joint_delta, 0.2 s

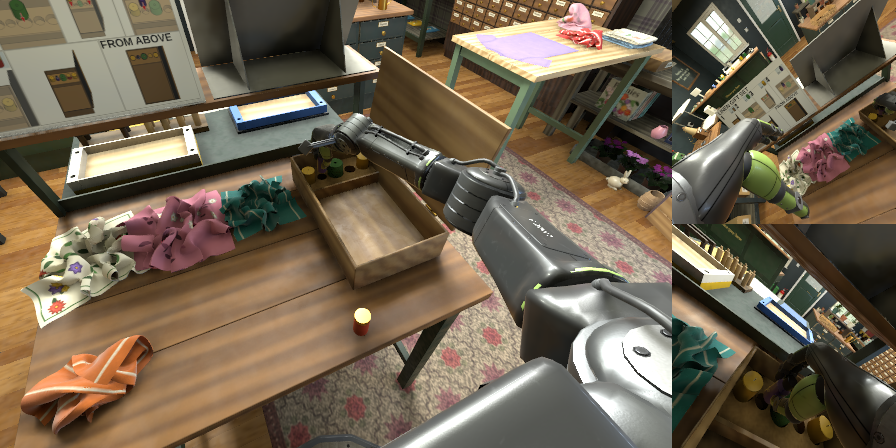R joints 65 31 -65 51 45 -36 28, 741 -282 98, 27 0 -96, 96 -1 27, 20, tips 15 27 124, 24 60 125, 6 62 125, -10 43 56, -22 42 51. L joints 127 10 -81 55 84 -98 45, 553 64 557, 0 0 -100, -100 0 0, 96, tips 15 12 123, 21 -106 124, 4 -106 125, -13 -107 122, -28 -104 102. Torso joints 436. Base. Head -25 48. Camera 97 -20 607, 60 -29 -74, -42 -91 1

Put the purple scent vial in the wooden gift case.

R498493498491488500508485t500511497i500497499m500494498r500500500l500500500 B500500500 E501500
